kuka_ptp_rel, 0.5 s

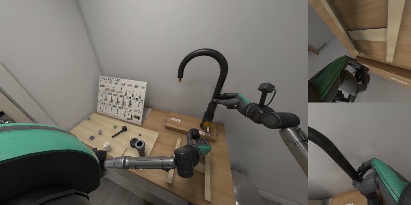R joints 44 19 -32 92 46 -43 66, 629 23 1034, 15 90 -40, 99 -16 1, 19, tips 23 31 123, 23 66 125, 6 64 125, -10 43 56, -22 42 51. L joints 23 31 -56 124 -16 -70 -64, 475 65 899, 92 35 -14, -18 73 66, 40, tips 16 -18 124, 24 -72 125, 6 -74 125, -10 -43 56, -22 -41 51. Torso joints 270. Base. Head 32 31. Camera 118 47 1340, 67 46 -59, 53 -84 -5

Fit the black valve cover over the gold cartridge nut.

R: GRIP(4.0)
L: PTP_REL {A1 6.56, A2 -3.80, A3 -3.71, A4 -9.67, A5 -0.22, A6 9.51, A7 -5.94}
L: GRIP(25.3)
